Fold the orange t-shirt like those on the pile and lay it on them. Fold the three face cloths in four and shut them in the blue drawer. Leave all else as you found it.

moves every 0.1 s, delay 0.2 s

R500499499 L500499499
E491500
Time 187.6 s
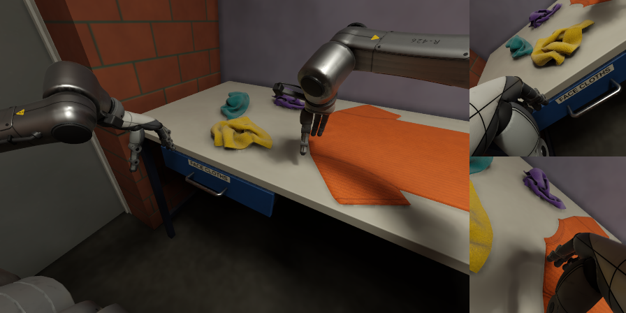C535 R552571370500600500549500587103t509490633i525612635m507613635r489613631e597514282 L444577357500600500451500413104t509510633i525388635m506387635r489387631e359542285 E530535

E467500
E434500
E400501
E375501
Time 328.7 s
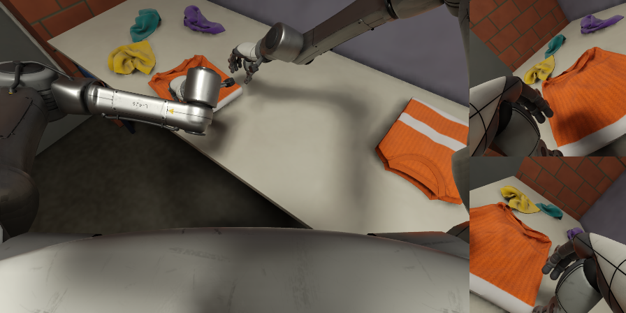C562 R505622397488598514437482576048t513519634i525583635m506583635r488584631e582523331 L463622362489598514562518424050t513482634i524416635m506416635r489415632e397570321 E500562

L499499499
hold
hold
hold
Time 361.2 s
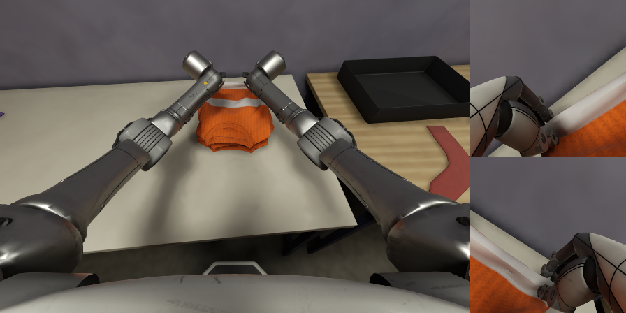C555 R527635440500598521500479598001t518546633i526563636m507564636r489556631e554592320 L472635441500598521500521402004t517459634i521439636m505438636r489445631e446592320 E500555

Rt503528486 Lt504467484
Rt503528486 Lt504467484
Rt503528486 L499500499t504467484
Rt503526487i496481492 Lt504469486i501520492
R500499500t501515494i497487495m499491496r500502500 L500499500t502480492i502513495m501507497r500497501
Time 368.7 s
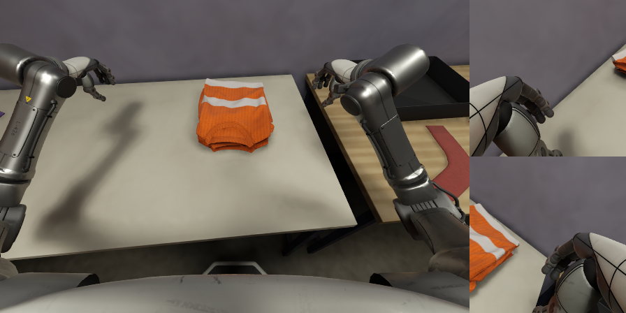C555 R565595374496597525485474595050t513518634i525584636m507584636r489584631e612612284 L397600387503597526490526404050t513482634i525416635m507416635r488415632e373602276 E500555

R479507530t500499500i500501500m500501500r500501500 L545504523499499500500t500502500m500498500
R477507531499501500500t500497500i500503500m500503500r500503500 L549504524498499500500t500503500i500497500m500497500r500497500
R477507530499502500500t500499500i500501500m500501500r500501500 L548504522498499501500t500501500i500499500m500499500r500498500
R478507528499502500500t499496500i500504500m500504500r500504500 L546504520499499501500t499503500i500497500m500497500r500497500
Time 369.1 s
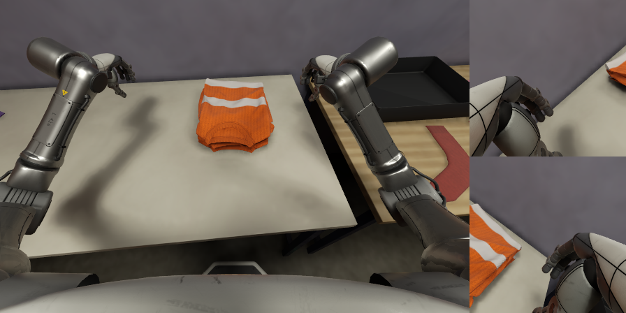C555 R556599386497597522487478597054t513516634i525586636m507586636r489587631e603610293 L416602396502597522491522403056t513485634i525413635m507413635r488413632e383603287 E500555

R479507527499502500500t500499500i500501500m500501500r500501500 L544505520499499500500t500501500i500499500m500499500r500499500
R479508527499502500500t499496500i500504500m500504500r500504500 L542506520499499500500t499504500i499496500m500496500r500497500
R480508526499502500500t500499500i500501500m500501500r500501500 L540506520499499500500t500501500i499499500m500499500r500499500
R482508524499502500500t499496500i500504500m500504500r500504500 L538506518499499500500t499504500i500496500m500496500r500496500
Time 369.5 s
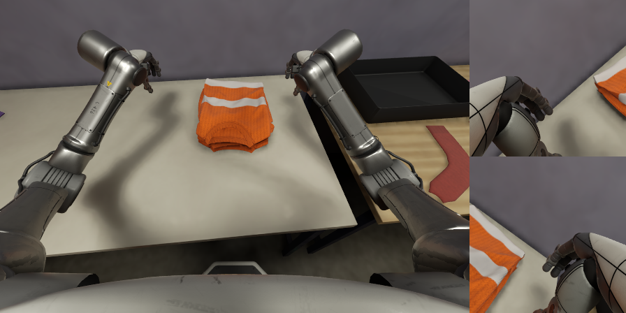C555 R548602397497598520490480597059t512514634i525589636m507589636r489589631e593607302 L432605404502598520493520402060t512487634i525411635m507411635r488411631e396603299 E500555

R483508523t500498500i500501500m500501500r500501500 L537506517499499500500t500501500i500499500m500499500r500499500
R483508522499501500500t499495500i500504500m500504500r500504500 L534506516499499500500t499504500i500496500m500496500r500496500
R484509521499502500500t500498500i500502500m500502500r500502500 L532506516499499500500t500501500i500499500m500499500r500499500
R485509520499502500500t499496500i500504500m500504500r500504500 L530507515499499500500t499504500i500496500m500496500r500496500
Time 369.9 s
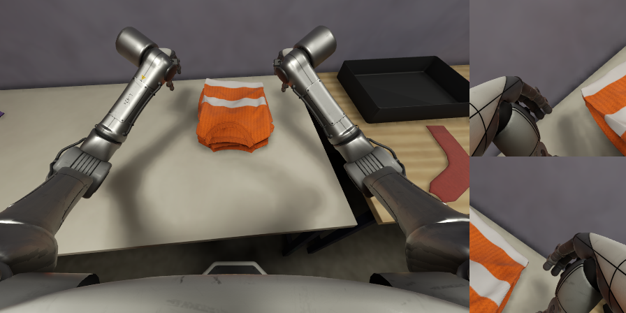C555 R539606409498599516492483598067t512509634i525593636m507593636r489593631e584604308 L449608413501598517495517402067t512491634i525407635m507407635r488407632e409602308 E500555

R486509519499502500500 L528508514498499500500t500501500i500499500m500499500r500499500
R488509517499502500500t499496500i500504500m500504500r500504500 L526507513t499504500i500496500m500496500r500496500
R489509515499502500500 L524507511499499500500t500501500i500499500m500499500r500499500
R490509514t500497500i500503500m500503500r500503500 L521507510499499500500t499504500i500496500m500496500r500496500
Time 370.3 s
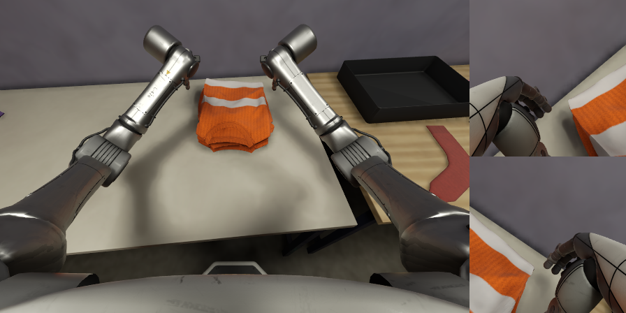C555 R534611417499599514495486599075t511505634i525597636m507597636r489597631e577600313 L461612419501599514496514401073t511494634i525404635m507404635r488404632e420599313 E500555

R491509513499502500500t500497500i500503500m500503500r500503500 L518507510499499500500t500502500i500499500m500499500r500499500
R492509511t500497500m500503500r500503500 L516508509499499500500t499505500i500496500m500496500r500495500
R492509510499502500500t499497500i500503500m500503500r500503500 L513509508499498500500t500502500i500499500m500499500r500498500
R495510508499502499500m500503500r500503500 L511508506499499500500t499504500i500496500m500496500r500496500
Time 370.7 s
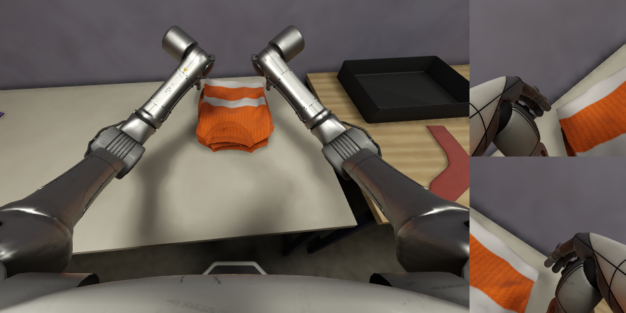C555 R530616423499599511497488599082t511502634i525600636m507600636r489601631e570597316 L469616424501599512498512401080t511497634i525401635m507401635r488400632e429596317 E500555

R496509507499502499500t500497500i500503500m499503500r500503500 L508508505499499500500t500501500i500498500m500498500r500499500
R497510505499501500500 L505509504498499500500t499503500i500496500m500496500r500496500
R498509504499501500500m500501500 L502508504
R499510503499501500500 L501509503499499500500
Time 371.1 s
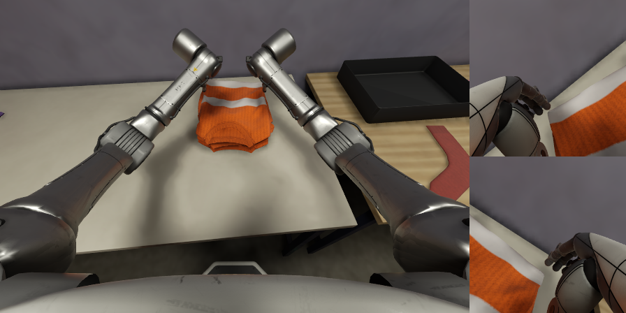C555 R528620426500600509499491600088t510499634i525603636m506603636r488604631e566595318 L472620426500600509499509400085t510500634i525398635m507398635r488398632e434594319 E500555

R499511502499500500500 L500511501
R500512501499500500500 L500511501499500500500
R501512501499500500500 L500512501
R501512501499500500500 L500512501499500500500
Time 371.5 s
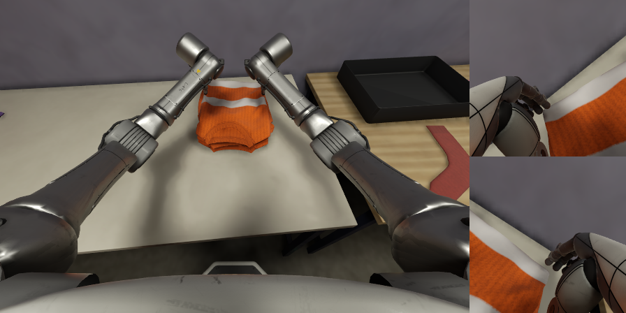C555 R528625427500600507500493600088t510498634i525603636m507603636r488604631e564594319 L472625428500600507500507400089t510501634i525397635m507397635r488395632e436594319 E500555

R500511501 L500512501499500500500
R500510500499500500500 L500510501
R500509500 L500509500
R500508500 L500508500500500500500
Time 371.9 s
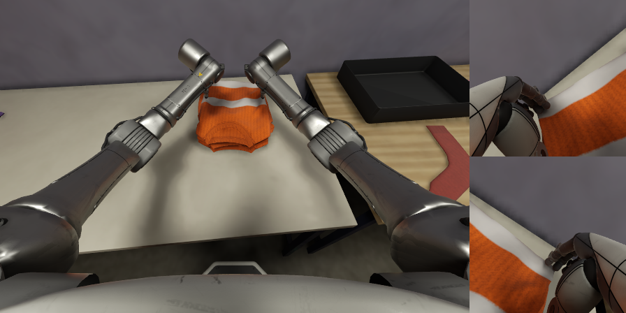C555 R528630428500600505500495600088t510498634i525603636m507603636r488604631e562594319 L472630429500600506500506400089t510501634i525397635m507397635r488395632e438594319 E500555

R500507500 L500508500
R500508501i499501500r500499500 L500507501
R500507501t500506501i499497501m500498500r500496500 L500507501
R500507500t500513501i499493501m500496500r500495500 L500507500
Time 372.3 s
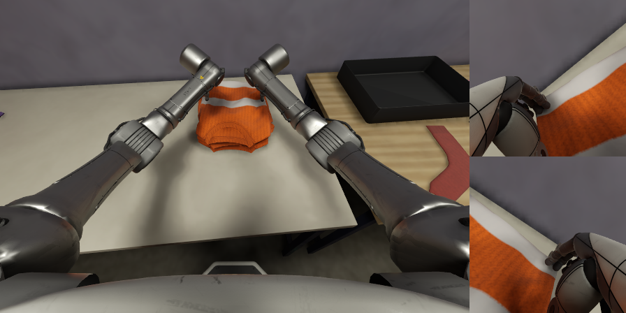C555 R528634429500600505500495600089t510498634i525604636m507603636r488604631e561594319 L472634430500600505500505400089t510502634i525396635m507396635r488395632e439594319 E500555

R500507500t500518501i500491501m500495500 L500507500
R500507501t500514500i500493500m500496500 L500507500
R500508501t499509500i500497500r500498500 L500507501
R500510502t499505500i500500499r500497500 L499509502t500499500
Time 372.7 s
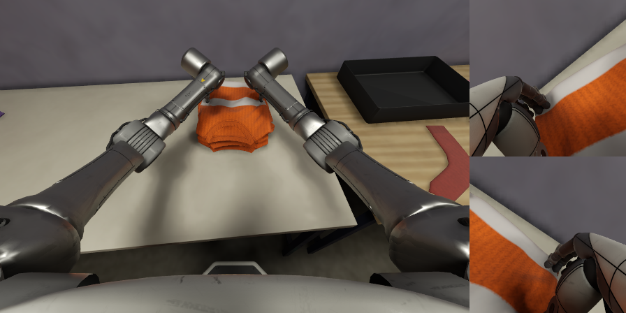C555 R528637431500600505500495600074t511506635i524595637m507598636r488599631e559594320 L472637431500600506500506400090t510502634i525396635m507397635r488395632e441594320 E500555

R500511502t499503500r500497500 L499511502
R501512502t499502500i500502500r500497500 L499512502
R501513501t500502500i500502500 L499512501t501496501m499499501
Rt500501500i500502500
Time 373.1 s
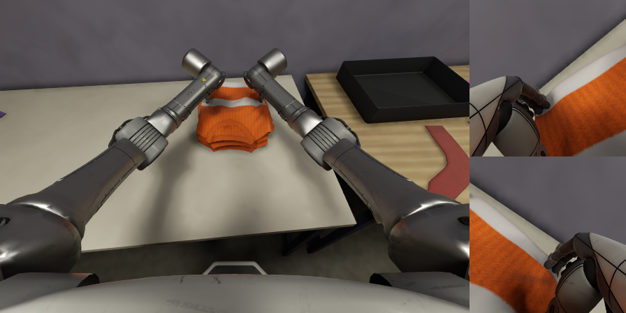C555 R528637432500600504500496600077t511503635i524596636m507598635r489596631e557593322 L472638433500600505500505400092t510505633i525397635m507397635r488395632e443592322 E500555

Ri500502499r500499500 Lt501494501
Rt500501500m500501500 Lt501494501
Rt500501500 Lt501493501m500498500
Rr500499500
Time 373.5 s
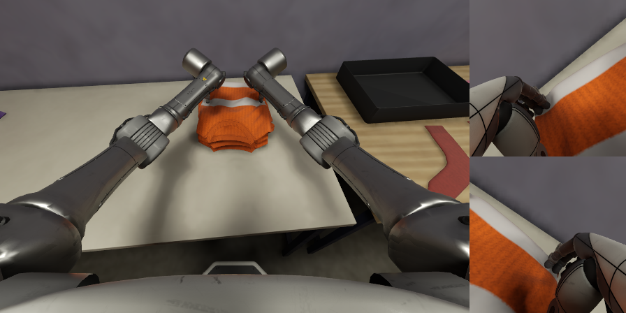C555 R528638432500600504500496600079t511502634i524598635m507598635r489594631e557592322 L473638433500600505500505400092t510504633i525397635m506397635r488395632e443592323 E500555

R501510500m500499500 L499510500t501492501
R501508500r500499500 L499507500t501491501
R501503500r500499500 L499503500m501498500
R501498499503500500500 L499497500502500500500
R501494499 L499493500t501491501
R500489498 L499489498502500500500
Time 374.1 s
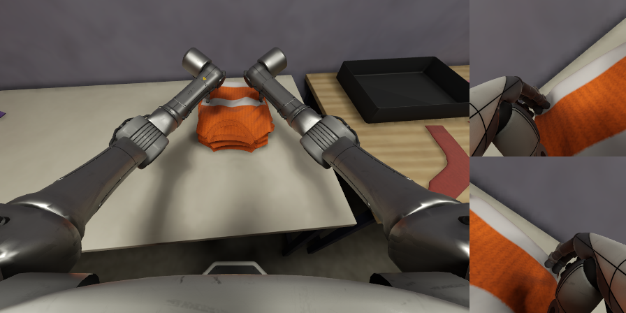C555 R528637432500600504500496600080t510501634i524598635m507597635r489593631e558593321 L473637432500600505500505400090t510503633i525397635m507396635r488395632e442592321 E500555

R500486497502500501500e506498501 L499486497502500499500t501496501
R500485497502500500500e506496500 L500485497502500499500t500499501
R501486497502500500500 L500485497502500500500t499505500m499501500
R500486498i500501500m500503500r500507500 L500486498i500501500m499502500r500501500
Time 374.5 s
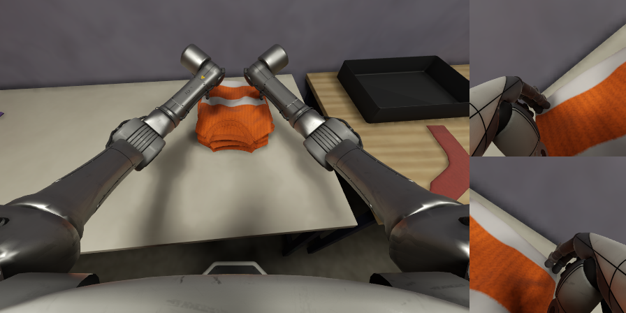C555 R528633431500600507500493600078t511503634i524598635m507597635r489593631e561593319 L472632431500600507500507400083t511495634i525396635m507395635r488395632e439593320 E500555

R500487498501500500500t499496500i500505500m500506500r500511500 L500488498t499505499
R500487498t500499500i500501500m500503500r500506500 L500488498501501500500r500499500e497494503
R501488496501499500500t500498500i500502500m500503500r500503500 L499488497t499500500i500501500r500501500
R502487494501498500500t500498500i501500500m499500500 L497489495501501500500t500494500i500504500m500502500r500503500
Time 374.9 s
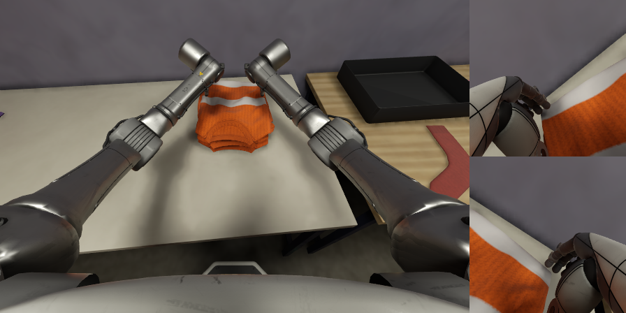C555 R528627430500600509500491600084t510501634i524601635m507601635r489601631e563593320 L472627431500600509500509400087t510500634i525397635m506397635r488396632e438592320 E500555

R503488492t500499500i500499500r501500500 L495489492t500499500i500502500r500501500
R504488490501498500500t500505500i500496500m500498500r500498500 L493489490501501500500t500496500i500503500r500503500
R505488487t500500499i500499500r500499500 L491489489t500491500i500506500m500504500
R506488485501499500500t500502500i500499500r500498500 L489489487501501500500t500499500i500501500m500501500
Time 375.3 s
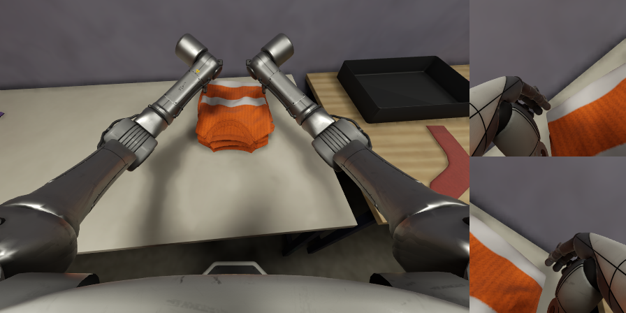C555 R529622428500599510498490599083t510501634i525600635m506601635r489601631e566594318 L470622428500599511498511401082t511498634i525400635m506398635r488398632e433594319 E500555

R507488483501498501500t500502500i500497500m500498500 L487489485t500495500i500503500m500503500r500502500
R509489481t500510501i500493500m500497500r500497500 L485490483500501500500t500503500i500499500r500502500
R510488479500498500500t500502500i500499500m500498500 L483490481500502500500
R510488477t500506500i500497500m500497500r500498500 L482490479i501500500r501500500
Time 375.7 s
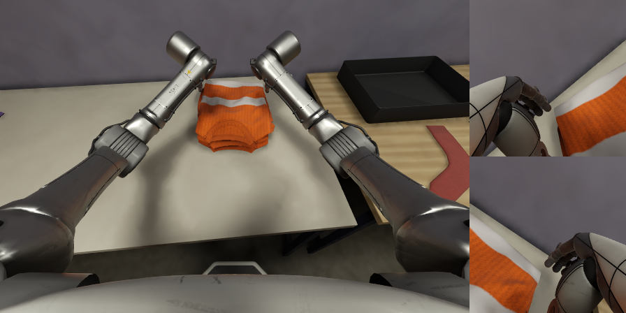C555 R532617421499599512496488599076t511505634i525596635m506598635r489599631e573598315 L465618423500599512497512401074t511493634i525404635m506402635r488401632e426598316 E500555

R512489475500498500500t500498499i500502500m500499500 L480490478501501500500t500500499i500501500r500502500
R512489473t500498499i501500500 L479490477501501500500t500494500i500504500m500502500r500503500
R514489471500499500500t500499500i500499500m500499500r500498500 L477491475500501500500t500501500i500501500r500501500
R514488469500498500500i500499500r499500500 L475490473500501500500t500497500i500502500r500502500
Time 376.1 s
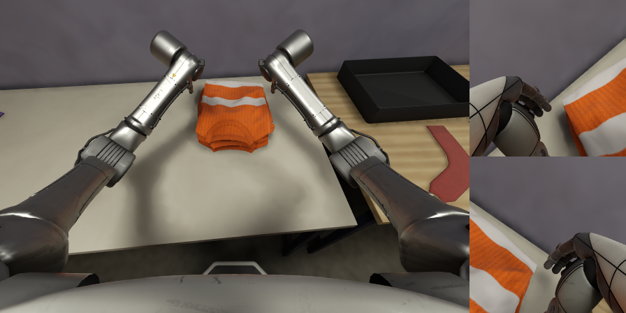C555 R537612411499599513493487599073t511507634i525595635m506596635r489597631e580603310 L456614414501599514495514401073t511493634i525405635m506403635r489403632e417602310 E500555

R515489467500498500500t500502500r500497500 L473491471500501500500t500494500i500504500m500502500r500502500e472506483
R516489466500498500500t500506500i500498500m500499500r500497500 L472491470500501500500t500500499i500501500r500501500
R517489464500498500500t500501500m500498500r500499500e523507484 L471491469500501500500t500499500i500502500r500502500
R517489462500498500500t500504500i500497500r500497500 L470491468500501500500r500500499
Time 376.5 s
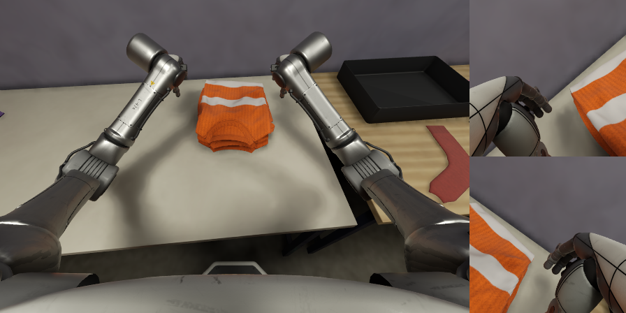C555 R544608397498599515491485598070t512509634i525594635m506595635r489595631e589608303 L445610402501599515493515401066t512489634i525408635m506405635r489405632e405606302 E500555

R519489461500499500500t500509500i500494500m500496500r500498500 L469491466500501500500i500501500m500503500r500503500
R519490460500499500500t500501500i500499500m500497500 L467491465500501500500t500495500i500502500m500501500r500503500
R519490459500498500500t500502500i500498500m500498500r500498500 L465492463500502500500t500499500i500501500m500501500r500502500
R520490457t500497500m500498500r500497500 L465492462r500502500
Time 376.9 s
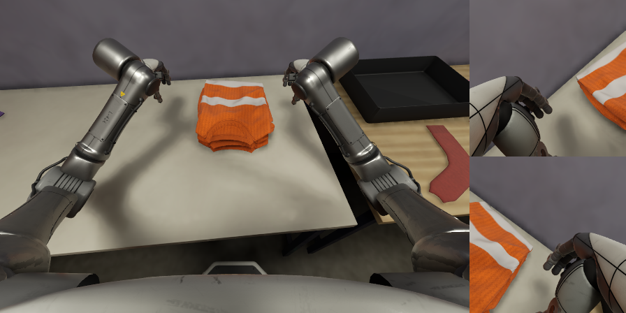C555 R550604383498599516489484598060t513515634i525589635m506592635r489593631e599612294 L434607390501599516492516402066t512490634i525409635m506407635r489407631e392609291 E500555

R521489456500498500500i500499500m500498500 L464492462500501499500t500494500i500504500m500503500r500502500
R522490455t500499500m500499500r500499500 L463493461t500499500i500501500m501502500
R519492460499499500500t500501500i500499500r500499500 L467494465500501500500m501500500r500502500
R514493469499499500500t500501500i500499500m500499500 L475495473i500499500m500502500r500501500
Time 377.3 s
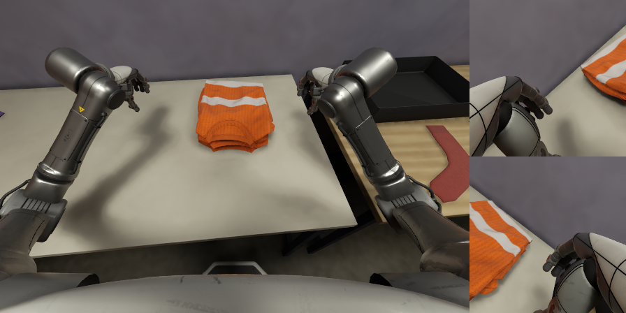C555 R559599365497598518486482597060t512513634i525589635m506590635r489590631e608615283 L418604375502598518490518402059t513486634i525412635m506408635r489409631e380610275 E500555

R509496481i500500499 L485497484
R505499492i500501500 L493499494m500503500
R502500499i500501500 L499500498
hold
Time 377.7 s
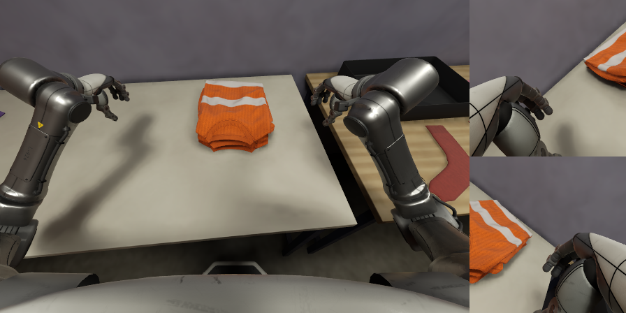C555 R564597354497598518485482597059t512513634i525588635m506589635r489589631e612616278 L409602365502598518489518402060t512487634i525411635m506410635r489411631e374609268 E500555

hold
B500501500
B499505500
B499511501
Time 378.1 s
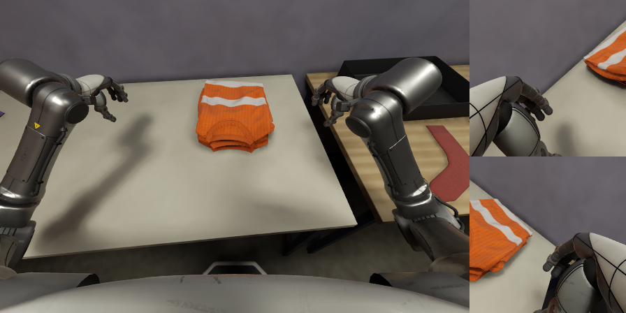C555 R564597354497598517485483597059t512513634i525589635m506589635r489589631e612615278 L409602365502598517489517402060t512487634i525411635m507411635r489411631e374609268 E500555

B498517501
B497523501
B496528502
B496533502
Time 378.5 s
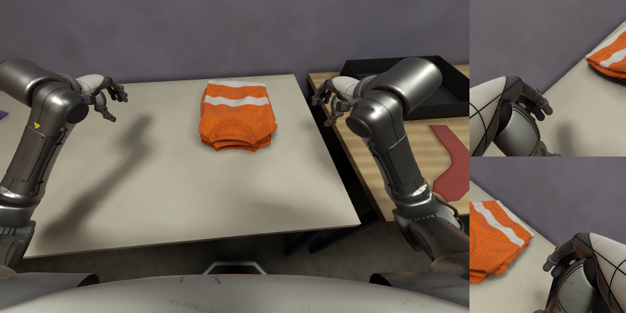C555 R564597354497598517485483597059t512513634i525589635m506589635r489589631e610615278 L409602365502598517490517402060t512487634i525411635m507411635r489411631e372609267 E500555

B496538502
B495542503
B494547503
B493552503
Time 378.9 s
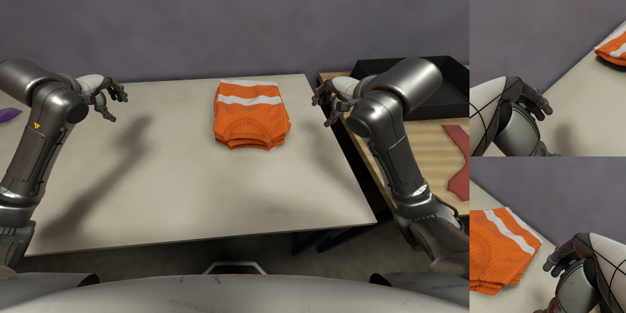C555 R564597354497598517485483597059t512513634i525589635m506589635r489589631e609615278 L409602365502598517490517402060t512487634i525411635m507411635r489411631e371609267 E500555

B493556503
B493559504
B492562504
B491565504
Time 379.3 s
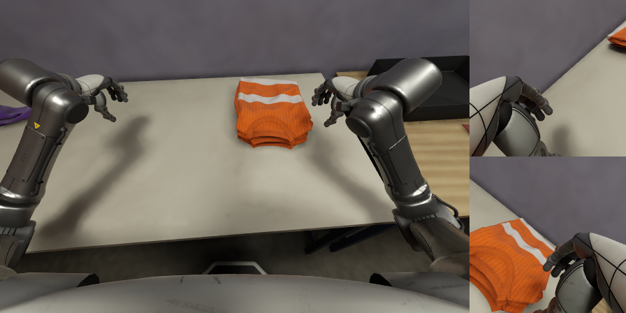C555 R564597354497598517485483597059t512513634i525589635m506589635r489589631e608615278 L409602365502598517490517402060t512487634i525411635m507411635r489411631e371609267 E500555

L500499499 B491568504
B492570505
B491572505
B491573504
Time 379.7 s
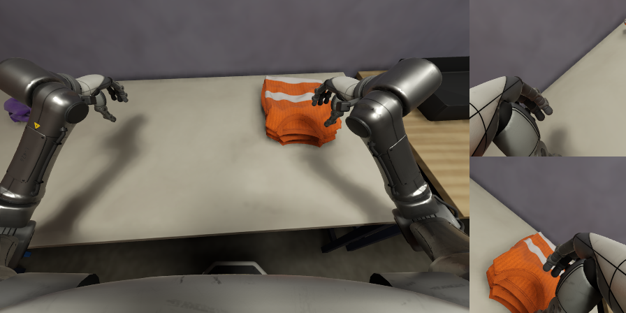C555 R564597354497598517485483597059t512513634i525589635m506589635r489589631e608615278 L409602365502598517490517402060t512487634i525411635m507411635r489411631e370609267 E500555

B491574504
B491574505
B490574505
B490574505
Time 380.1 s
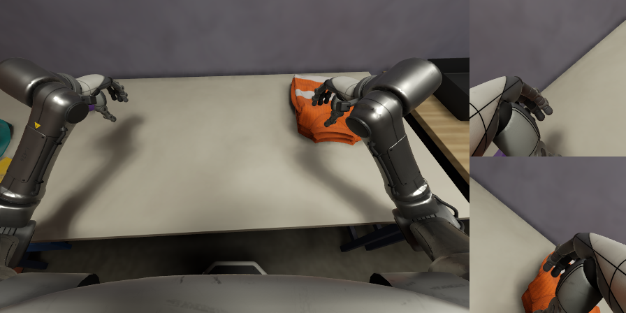C555 R564597354497598517485483597059t512513634i525589635m506589635r489589631e612615278 L409602365502598517490517402060t512487634i525411635m507411635r489411631e374609268 E500555

B491574504
B491572504
B491570504
B491568505
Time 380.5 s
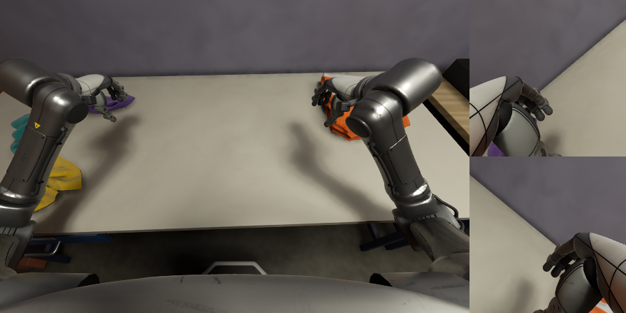C555 R564597354497598517485483597059t512513634i525589635m506589635r489589631e608615278 L409602365502598517490518402060t512487634i525411635m507411635r489411631e371609267 E500555

B492566504
B492563504
B492560504
B493556504
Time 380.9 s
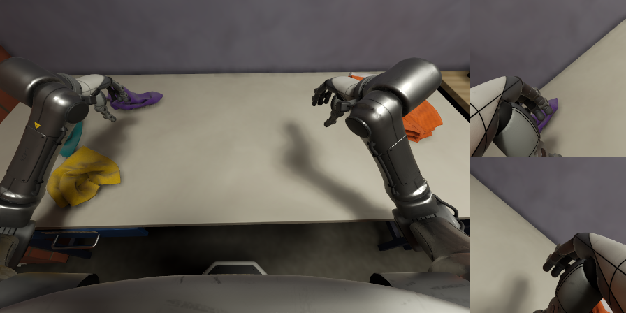C555 R564597354497598517485483597059t512513634i525589635m506589635r489589631e609615278 L409602365502598517490517402060t512487634i525411635m507411635r489411631e371609267 E500555

B494552503
B494548503
R502500499 B494543503
B495538502
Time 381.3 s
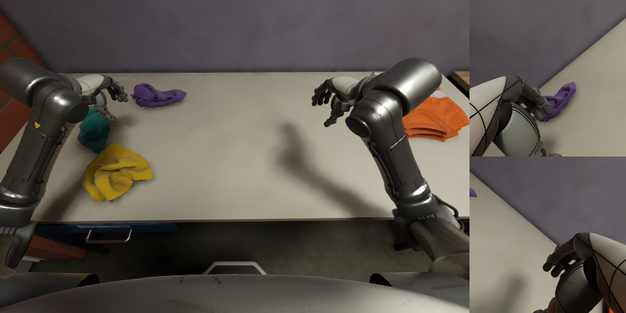C555 R564597354497598517485483597059t512513634i525589635m506589635r489589631e610615278 L409602365502598517490517402060t512487634i525411635m507411635r489411631e372609267 E500555

B496534502
B497529502
B497523501
B498517501
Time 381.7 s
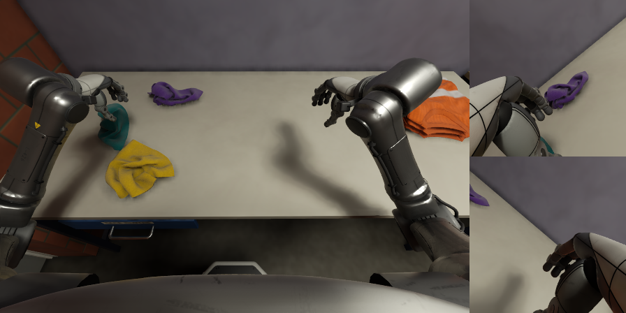C555 R564597354497598517485483597059t512513634i525589635m506589635r489589631e612615278 L409602365502598517490517402060t512487634i525411635m507411635r489411631e375609268 E500555

B499512501
B499507500
hold
hold
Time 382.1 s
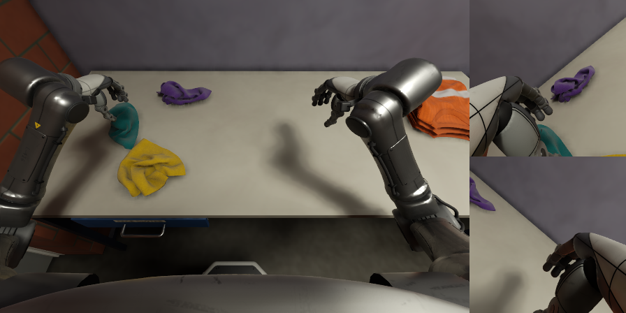C555 R564597354497598517485483597059t512513634i525589635m506589635r489589631e612615278 L409602365502598517490517402060t512487634i525411635m507411635r489411631e375609268 E500555

hold
hold
hold
E502500
